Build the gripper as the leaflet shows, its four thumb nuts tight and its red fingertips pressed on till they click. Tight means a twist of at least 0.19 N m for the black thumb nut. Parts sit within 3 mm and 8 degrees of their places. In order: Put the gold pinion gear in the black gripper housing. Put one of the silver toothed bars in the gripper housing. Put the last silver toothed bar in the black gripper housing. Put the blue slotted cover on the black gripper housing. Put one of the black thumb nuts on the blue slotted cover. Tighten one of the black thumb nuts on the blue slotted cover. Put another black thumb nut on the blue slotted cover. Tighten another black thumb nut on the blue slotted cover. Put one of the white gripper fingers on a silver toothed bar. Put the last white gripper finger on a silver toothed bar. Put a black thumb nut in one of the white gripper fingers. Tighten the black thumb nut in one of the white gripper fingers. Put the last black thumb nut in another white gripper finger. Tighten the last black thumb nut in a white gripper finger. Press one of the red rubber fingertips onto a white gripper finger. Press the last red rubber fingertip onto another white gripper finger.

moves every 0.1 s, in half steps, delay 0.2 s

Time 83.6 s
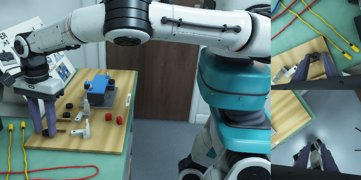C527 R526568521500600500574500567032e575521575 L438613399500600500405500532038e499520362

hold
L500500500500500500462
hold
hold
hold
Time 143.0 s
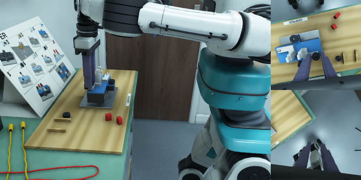C527 R526568521500600500574500567032e574521575 L464594445499600500499500400031e497521377

L501500502501392502500
L501500502502392499500
L500500500502390499500
L500500500503390501500
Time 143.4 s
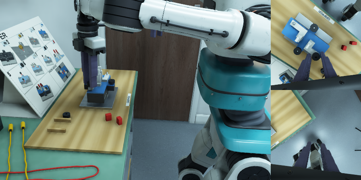C527 R526568521500600500574500567032e574521575 L464594445499600500574501433031e497518378

L500500500501390502500
L500500500500390500500
L500500500502392499500e504482502
L500498500503392501500
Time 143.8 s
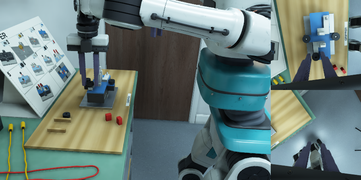C527 R526568521500600500574500567032e574521575 L464594445499600500599501511031e498517378

L500498500501390502500
L500500500500390500500
L499500498500390500500
L500500500502390499500
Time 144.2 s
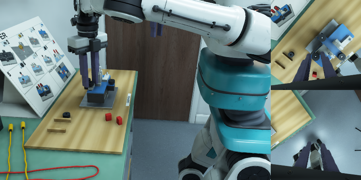C527 R526568521500600500574500567032e574521575 L464594445499600500558500582031e498513379

L500500500503392501500
L500500500501392502500
L500500500500390500500
L500500500500390500500e506480513
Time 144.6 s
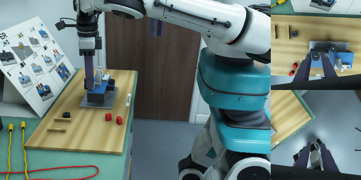C527 R526568521500600500574500567032e574521575 L464594445499600501477499597031e499511380

L500500500500390500500
L500500500502390499500
L500500500502398499469
L500500500500438500500
